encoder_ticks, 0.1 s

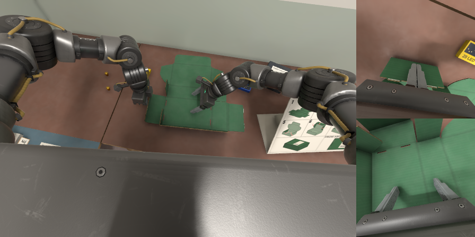R joints 59 21 -98 71 -37 3 46, 522 -48 18, 2 57 -82, 100 -4 0, 90. L joints 74 23 -108 90 -66 -15 64, 482 179 63, 1 1 -100, 100 -5 1, 0. Torso joints 850. Base. Camera 106 3 742, 41 3 -91, 6 -100 0
2725,2282,932,2856,1632,2085,2566,90,2890,2304,816,3074,1300,1876,2774,0,850,0,0,2048

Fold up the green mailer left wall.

2716,2270,924,2829,1637,2088,2556,90,2873,2249,817,3027,1305,1877,2784,5,848,0,0,2048
